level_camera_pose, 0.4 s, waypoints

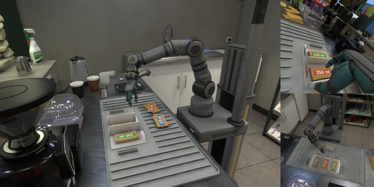R -47 392 784, 16 97 -16, -47 -7 -88, 28, tips 13 11 104, 13 68 105, 5 37 62. Base. Camera 509, -1 40 92, 100 3 0
R488598446516597484453493412028t500500500i500500500m500500500 B500500500

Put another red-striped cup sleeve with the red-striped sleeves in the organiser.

R500593461512594469415494447029
